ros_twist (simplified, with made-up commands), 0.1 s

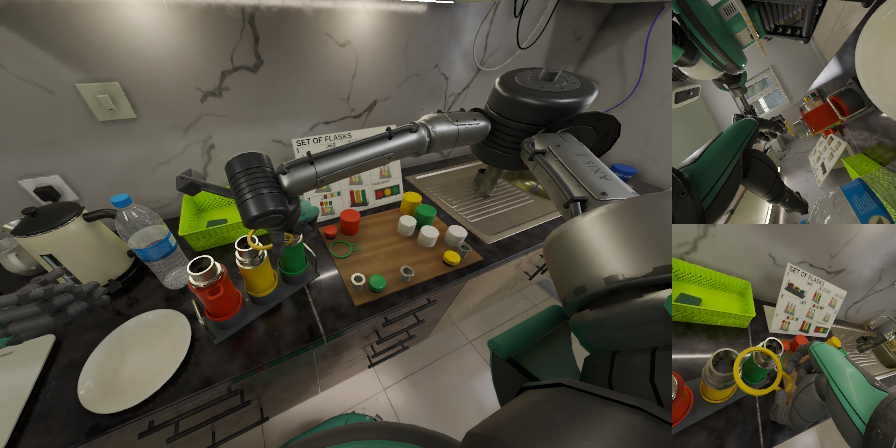R 415 -66 227, 6 9 -99, 82 -58 0, 15, tips 18 26 106, 18 68 107, 6 45 63, -10 43 56, -22 42 51. L 440 273 230, 69 -69 -20, 71 71 -1, 96, tips 15 12 123, 22 -105 124, 4 -106 125, -13 -107 121, -28 -105 102. Base. Head -23 40. Camera 94 -33 552, 68 -30 -67, -39 -92 1

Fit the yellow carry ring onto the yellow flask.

right_twist: {linear: {x: 0.016, y: 0.081, z: 0.043}, angular: {x: 0.00, y: 0.00, z: -0.72}}
right_gripper: {position: 0.000}
right_thumb: {thumb_x: 0.000, thumb_y: 0.000, thumb_z: 0.000}
right_index: {index_x: 0.000, index_y: 0.000, index_z: 0.000}
right_middle: {middle_x: 0.000, middle_y: 0.000, middle_z: 0.000}
right_ring: {ring_x: 0.000, ring_y: 0.000, ring_z: 0.000}
right_little: {little_x: 0.000, little_y: 0.000, little_z: 0.000}
left_twist: {linear: {x: 0.000, y: 0.000, z: 0.000}, angular: {x: 0.00, y: 0.00, z: 0.00}}
left_gripper: {position: 0.096}
left_thumb: {thumb_x: 0.000, thumb_y: 0.000, thumb_z: 0.000}
left_index: {index_x: 0.000, index_y: 0.000, index_z: 0.000}
left_middle: {middle_x: 0.000, middle_y: 0.000, middle_z: 0.000}
left_ring: {ring_x: 0.000, ring_y: 0.000, ring_z: 0.000}
left_little: {little_x: 0.000, little_y: 0.000, little_z: 0.000}
cmd_vel: {linear: {x: 0.000, y: 0.000}, angular: {z: 0.00}}
head: {pan: 0.00, tilt: 0.00}
